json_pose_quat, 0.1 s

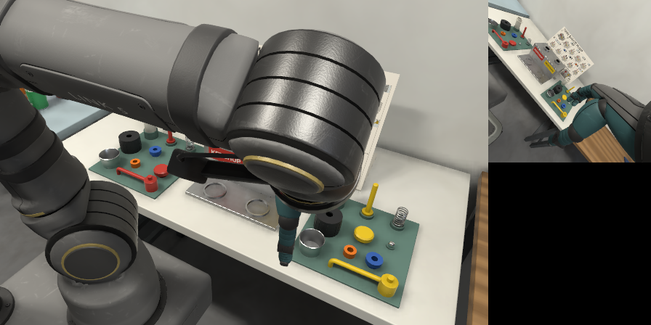R 122 -247 339, 0 0 -100, 99 11 0, 67, tips 13 0 105, 20 79 105, 5 80 105. Base. Camera -136 -322 616, 70 38 -60, 49 -87 2
{"arm": {"position": [0.122, -0.247, 0.339], "rotation": [0.002, -0.667, -0.745, 0.000], "gripper": 0.067, "thumb": [0.013, 0.000, 0.105], "index": [0.020, 0.079, 0.105], "middle": [0.005, 0.080, 0.105]}, "base": [0.000, 0.000, 0.000]}

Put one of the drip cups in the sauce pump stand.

{"arm": {"position": [0.169, -0.239, 0.295], "rotation": [0.001, -0.631, -0.776, 0.000], "gripper": 0.059, "thumb": [0.013, 0.002, 0.105], "index": [0.020, 0.078, 0.105], "middle": [0.005, 0.079, 0.105]}}
